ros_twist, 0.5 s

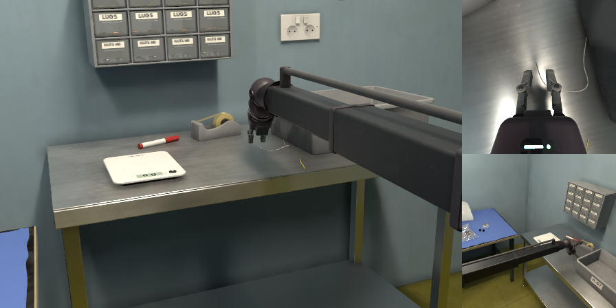R 832 -907 813, 34 -55 -76, -84 -54 1, 22. Camera 300 387 1170, 41 -87 -28, -91 -42 -3

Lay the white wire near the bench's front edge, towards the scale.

twist: {linear: {x: -0.005, y: 0.000, z: -0.032}, angular: {x: 0.25, y: 0.14, z: 0.00}}
gripper: {position: 0.022}
